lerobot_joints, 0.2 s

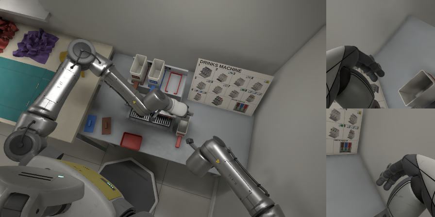R joints 106 85 -111 134 -120 76 -69, 474 -332 341, 0 0 -100, 82 -57 0, 66, tips 12 9 134, 26 92 136, 7 92 135, -11 43 71. L joints 86 34 -98 113 40 -43 44, 576 -97 260, 25 8 -97, -29 96 0, 67, tips 12 -9 134, 26 -93 136, 7 -93 135, -11 -44 71. Torso joints 782. Base. Camera 259 -214 1271, 27 18 -94, 55 -83 0
{"right_j1.pos": 106.3, "right_j2.pos": 84.8, "right_j3.pos": -110.9, "right_j4.pos": 134.2, "right_j5.pos": -119.9, "right_j6.pos": 76.0, "right_j7.pos": -68.7, "right_grip.pos": 64, "right_thumb_x.pos": 11.8, "right_thumb_y.pos": 9.4, "right_thumb_z.pos": 134.1, "right_index_x.pos": 26.2, "right_index_y.pos": 91.6, "right_index_z.pos": 135.5, "right_middle_x.pos": 7.0, "right_middle_y.pos": 92.2, "right_middle_z.pos": 135.5, "right_ring_x.pos": -10.6, "right_ring_y.pos": 43.4, "right_ring_z.pos": 71.1, "left_j1.pos": 86.0, "left_j2.pos": 34.2, "left_j3.pos": -98.1, "left_j4.pos": 113.3, "left_j5.pos": 40.2, "left_j6.pos": -42.7, "left_j7.pos": 44.1, "left_grip.pos": 65, "left_thumb_x.pos": 11.8, "left_thumb_y.pos": -9.0, "left_thumb_z.pos": 134.1, "left_index_x.pos": 25.6, "left_index_y.pos": -92.8, "left_index_z.pos": 135.6, "left_middle_x.pos": 6.9, "left_middle_y.pos": -92.6, "left_middle_z.pos": 135.3, "left_ring_x.pos": -10.9, "left_ring_y.pos": -43.7, "left_ring_z.pos": 70.9, "t1.pos": 781.7, "forward.pos": 0.0, "left.pos": 0.0, "turn_left.pos": 0.0}

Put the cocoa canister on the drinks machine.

{"right_j1.pos": 106.3, "right_j2.pos": 84.7, "right_j3.pos": -110.9, "right_j4.pos": 134.2, "right_j5.pos": -119.9, "right_j6.pos": 76.0, "right_j7.pos": -68.7, "right_grip.pos": 64, "right_thumb_x.pos": 11.6, "right_thumb_y.pos": 8.9, "right_thumb_z.pos": 134.1, "right_index_x.pos": 26.1, "right_index_y.pos": 91.4, "right_index_z.pos": 135.6, "right_middle_x.pos": 6.9, "right_middle_y.pos": 92.0, "right_middle_z.pos": 135.5, "right_ring_x.pos": -10.6, "right_ring_y.pos": 43.3, "right_ring_z.pos": 71.1, "left_j1.pos": 80.5, "left_j2.pos": 28.9, "left_j3.pos": -98.4, "left_j4.pos": 108.0, "left_j5.pos": 34.5, "left_j6.pos": -43.4, "left_j7.pos": 45.1, "left_grip.pos": 65, "left_thumb_x.pos": 11.6, "left_thumb_y.pos": -9.0, "left_thumb_z.pos": 134.2, "left_index_x.pos": 25.5, "left_index_y.pos": -93.0, "left_index_z.pos": 135.6, "left_middle_x.pos": 6.9, "left_middle_y.pos": -92.5, "left_middle_z.pos": 135.2, "left_ring_x.pos": -10.9, "left_ring_y.pos": -43.8, "left_ring_z.pos": 70.6, "t1.pos": 781.7, "forward.pos": 0.0, "left.pos": -0.1, "turn_left.pos": 0.0}
